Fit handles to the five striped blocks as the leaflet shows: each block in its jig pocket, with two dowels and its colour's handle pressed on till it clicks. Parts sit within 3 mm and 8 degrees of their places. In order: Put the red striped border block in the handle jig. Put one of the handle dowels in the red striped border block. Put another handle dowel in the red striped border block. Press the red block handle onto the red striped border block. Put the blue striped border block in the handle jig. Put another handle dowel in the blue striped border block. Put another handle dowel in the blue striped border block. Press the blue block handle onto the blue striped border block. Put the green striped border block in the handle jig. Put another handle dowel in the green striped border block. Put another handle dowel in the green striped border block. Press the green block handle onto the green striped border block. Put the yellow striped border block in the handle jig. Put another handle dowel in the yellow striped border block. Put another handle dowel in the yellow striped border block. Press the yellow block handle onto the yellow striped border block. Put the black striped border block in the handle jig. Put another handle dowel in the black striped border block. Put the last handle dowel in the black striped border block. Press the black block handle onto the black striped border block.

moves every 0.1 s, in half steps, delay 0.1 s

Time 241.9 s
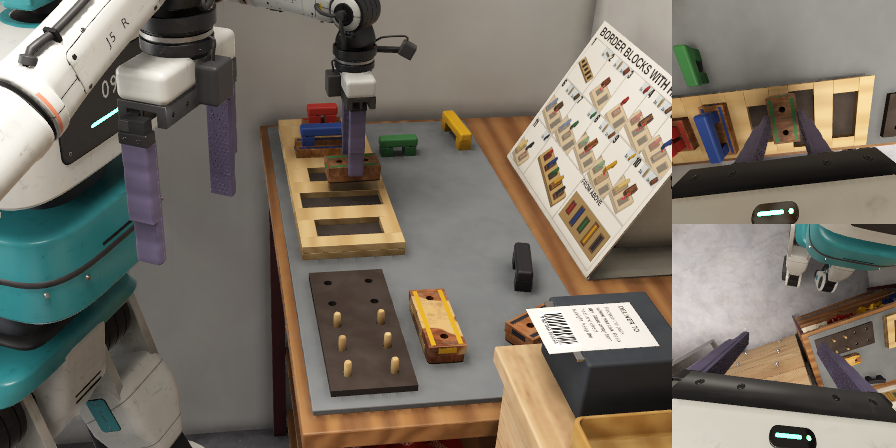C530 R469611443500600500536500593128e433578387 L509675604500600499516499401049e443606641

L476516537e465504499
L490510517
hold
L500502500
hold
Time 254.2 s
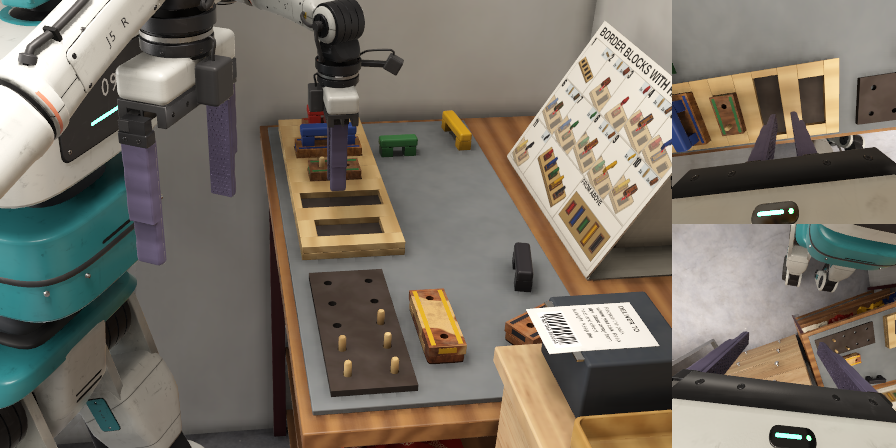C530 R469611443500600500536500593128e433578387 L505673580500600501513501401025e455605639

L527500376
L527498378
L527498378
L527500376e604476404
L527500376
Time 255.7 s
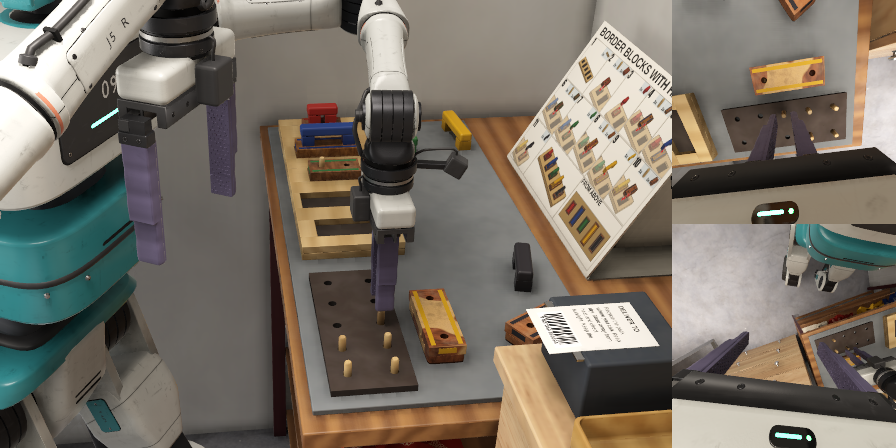C530 R469611443500600500536500593128e433578387 L520678509500600501513501401025e514598582

L500500500
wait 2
L500512500
L500526500498500500500
L500530500
L500526502500500500474
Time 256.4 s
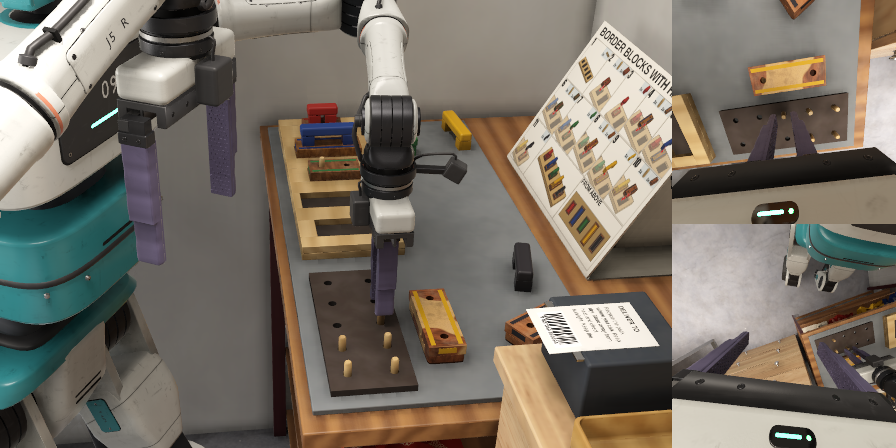C530 R469611443500600500536500593128e433578387 L520680509500600500513500401025e514599583

L500518500e501500496
L500510500
hold
hold
L500502500
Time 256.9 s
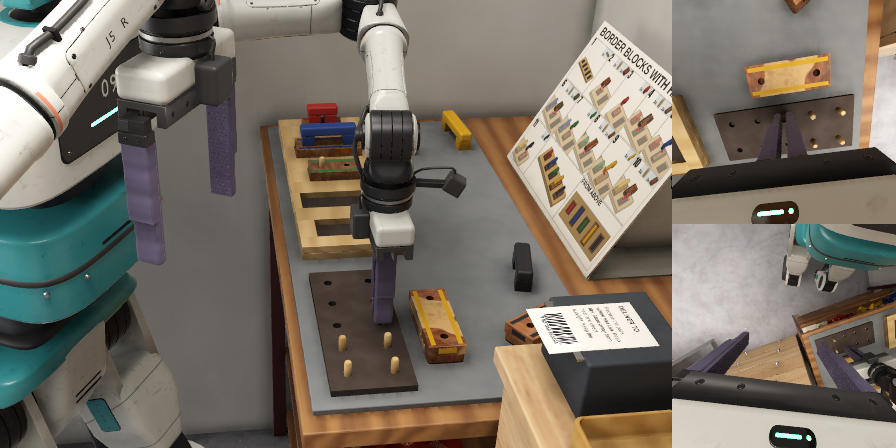C530 R469611443500600500536500593128e433578387 L520685509500600500513500401008e514600582

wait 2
L500490500
L500472502
L499446511
L498430525
L494430551
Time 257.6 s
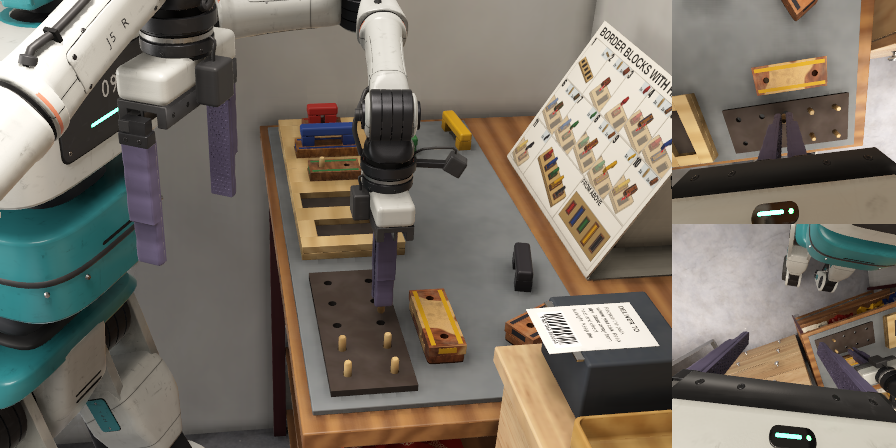C530 R469611443500600500536500593128e433578387 L520677511500600499513499401008e514597584

L492442576
L489466598
L487488613
L487498619
L487500621
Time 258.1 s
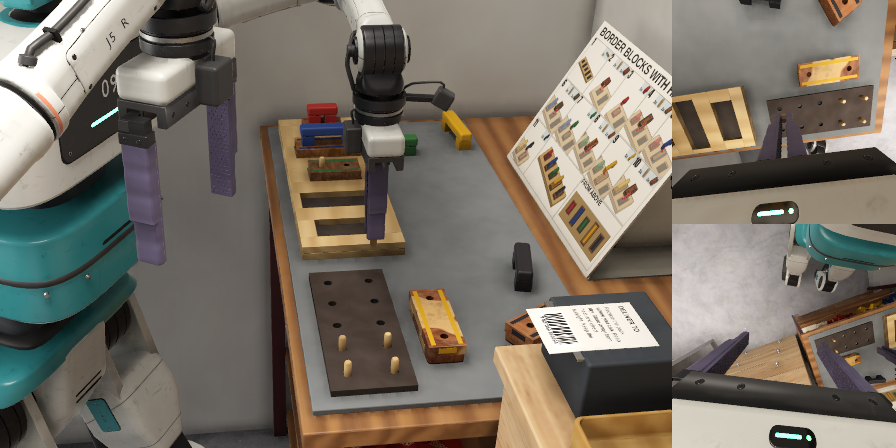C530 R469611443500600500536500593128e433578387 L518666532500600499513499401008e503594606

L487500621
L489500620
L489502620
L487502621
L487500621
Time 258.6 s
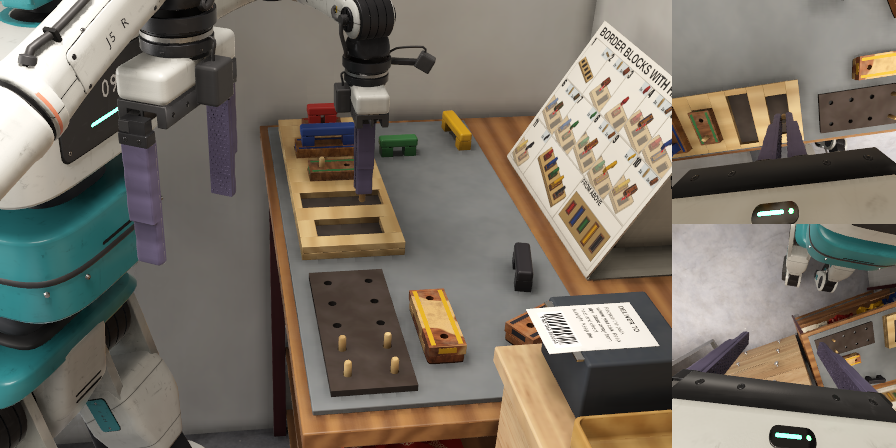C530 R469611443500600500536500593128e433578387 L514666569500600499513499401008e477600631

Re500500500 L487500621e399532534
L487502621
L489502618
L488504608
L490506593e445512503
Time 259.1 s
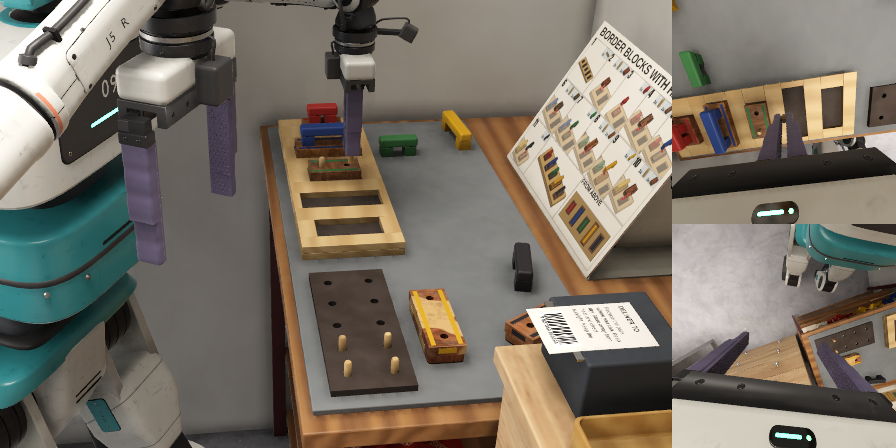C530 R469611443500600500536500593128e433578387 L510666601500600498513498401008e448608640

L494512565e465512501
L498516540
L501512518
L499504504502498500500
L500500500
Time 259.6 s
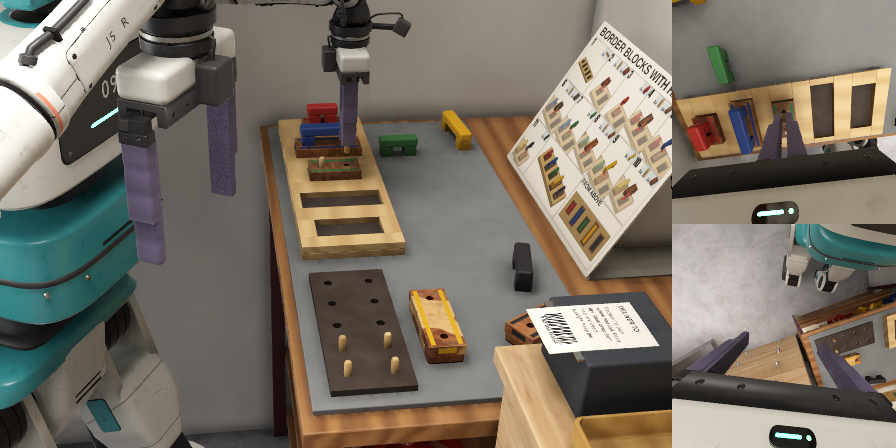C530 R469611443500600500536500593128e433578387 L509669614500600499513499401008e439610641

hold
hold
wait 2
L500514500
L502526500500502500500
L502528500
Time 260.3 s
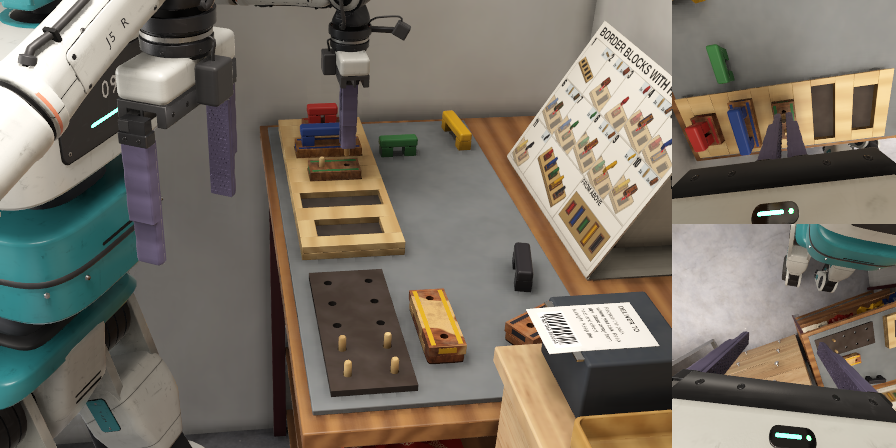C530 R469611443500600500536500593128e433578387 L509670614500600500514500401008e439610641

L500524500
L500520500
L500518500
L500516500
L500512500
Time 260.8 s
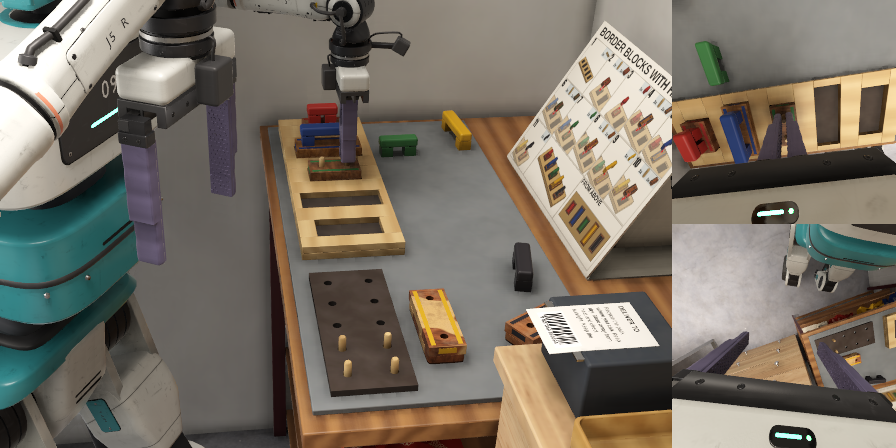C530 R469611443500600500536500593128e433578387 L509677614500600500513500401008e439609641

L500506500
hold
hold
L500500500500500500515
L500500500500500500510
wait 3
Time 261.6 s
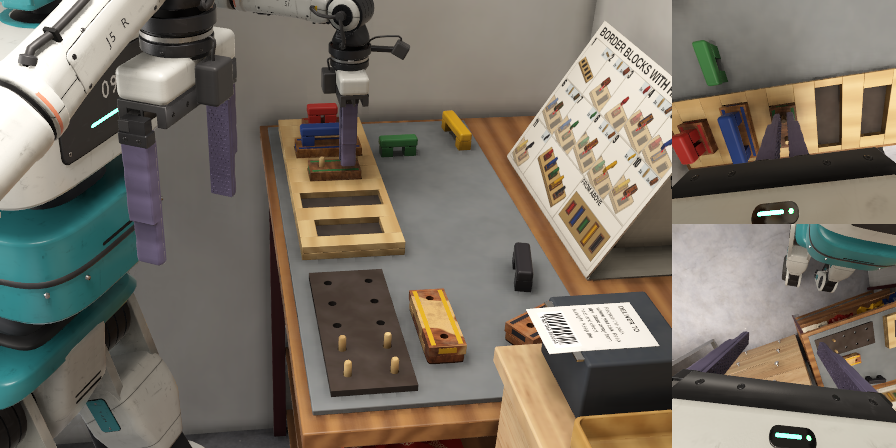C530 R469611443500600500536500593128e433578387 L509678614500600500513500401019e439609641

hold
L500494500
L500482500e500506500
L503466503e500506500
L507450511e508506498
L518454524
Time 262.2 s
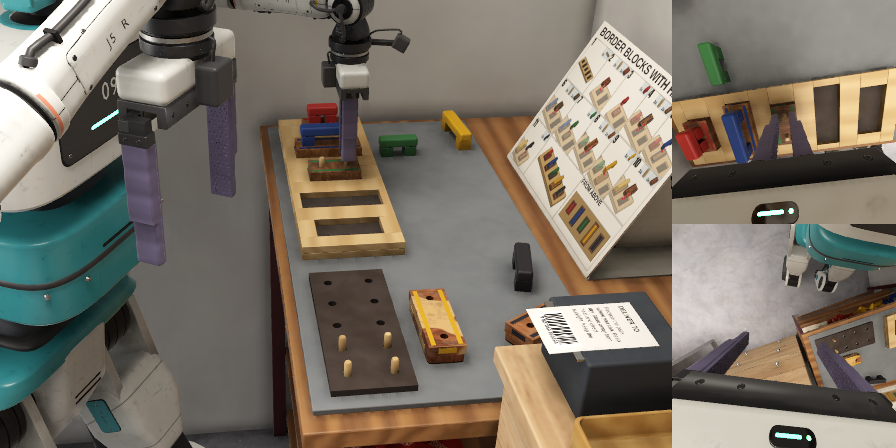C530 R469611443500600500536500593128e433578387 L509676614500600500513500401018e439610641

L534472543
L547488564500498502519
L558496582
L564504589502498500500e547492497
L563512587501498498500
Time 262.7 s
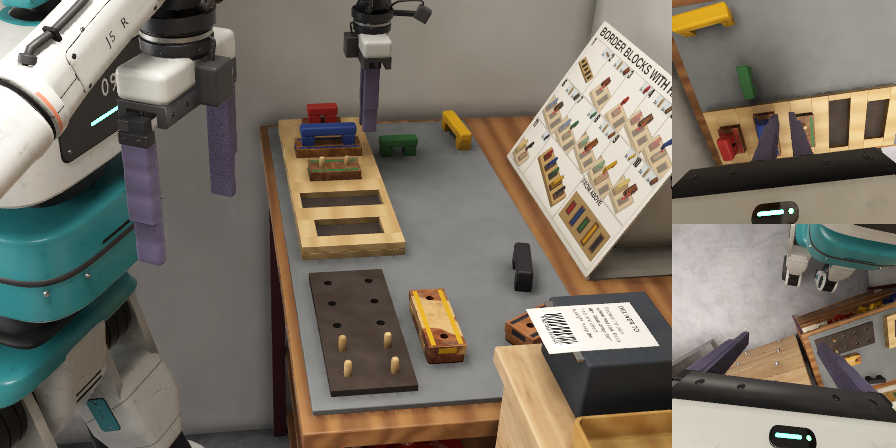C530 R469611443500600500536500593128e433578387 L520667628499600499514499401018e446608640

L553524573
L541538556
L525540535
L511530518
L503518505
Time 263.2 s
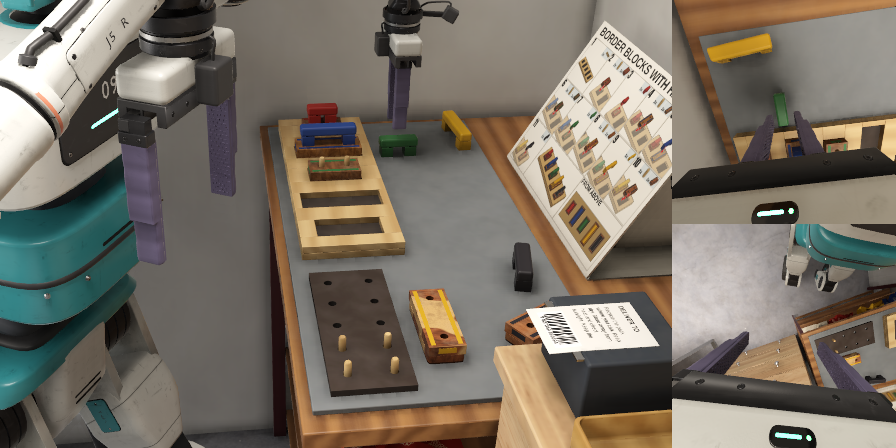C530 R469611443500600500536500593128e433578387 L532674646499600499515499401037e458605639

L500508500502498500500
hold
hold
hold
hold
hold
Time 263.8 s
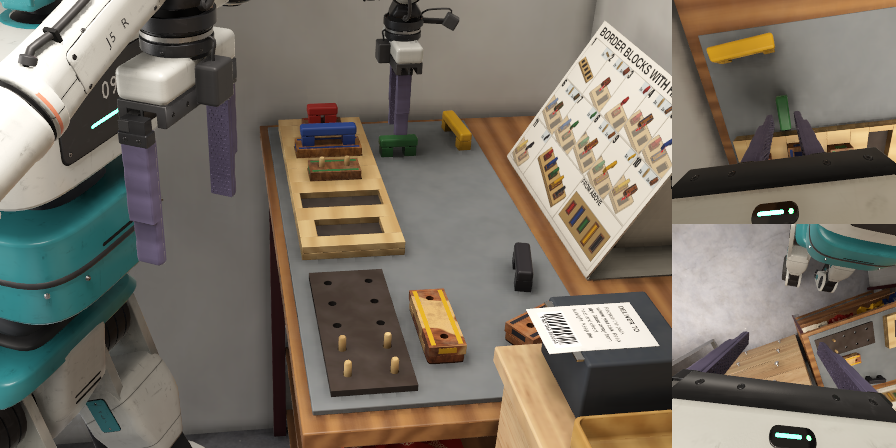C530 R469611443500600500536500593128e433578387 L533677646500600500515500401037e458605639

hold
L502516501
L504532501
L502538501
L500534500500500500476
L500522500
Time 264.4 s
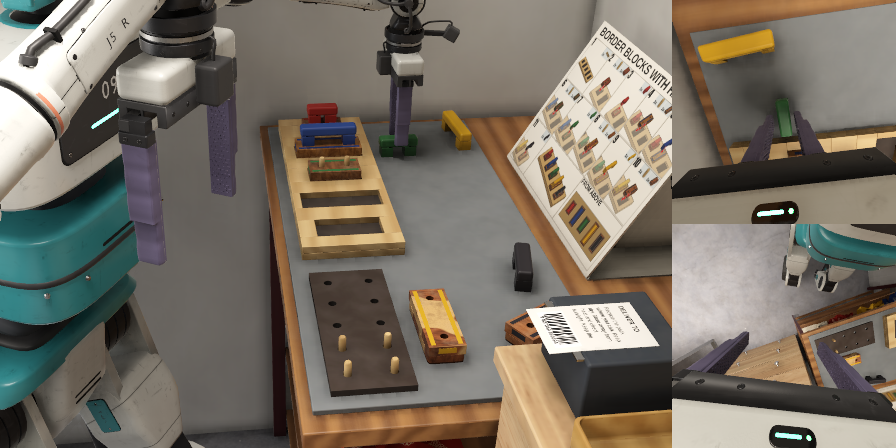C530 R469611443500600500536500593128e433578387 L533683647500600500516500401037e459605638

L502510500
L500504500
hold
hold
L500488500
L500472500
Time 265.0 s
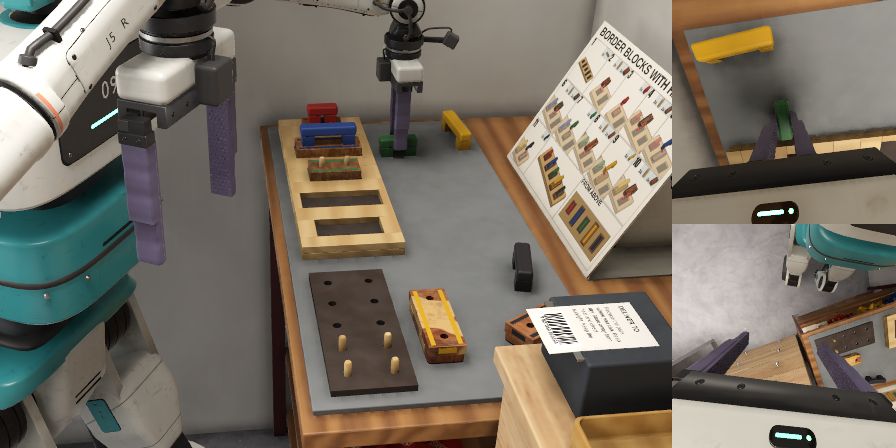C530 R469611443500600500536500593128e433578387 L533685646500600500515500401023e460605638

L500446498
L494426493e486506501
L480418478e481510505
L466426461500502500500e467512506
L446448439
